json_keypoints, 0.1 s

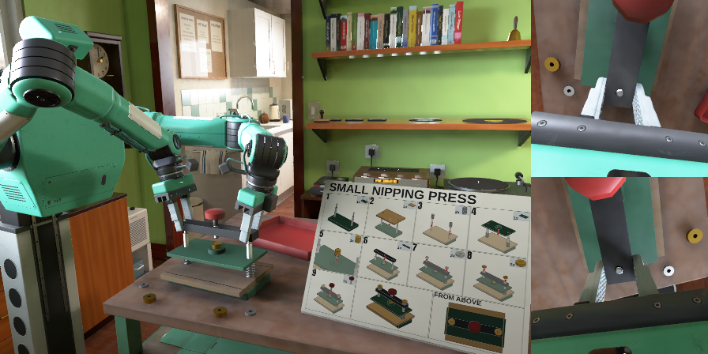R 461 54 143, 26 0 -97, 3 -100 0, 34. L 652 60 142, -26 -1 -96, -3 100 0, 34. Base. Camera 1169 -757 483, -49 85 -21, 87 49 -3
{"right": {"points": [429.8, 53.6, 259.0, 460.1, 80.9, 142.9, 461.4, 27.0, 143.1]}, "left": {"points": [684.1, 60.9, 257.6, 651.6, 86.6, 141.8, 653.2, 32.7, 142.0]}, "base": [0.0, 0.0, 0.000]}

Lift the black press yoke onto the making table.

{"right": {"points": [429.1, 51.4, 288.0, 460.1, 74.5, 172.2, 461.3, 29.2, 172.3]}, "left": {"points": [683.6, 58.6, 287.8, 651.9, 80.0, 171.9, 653.2, 35.0, 172.0]}}
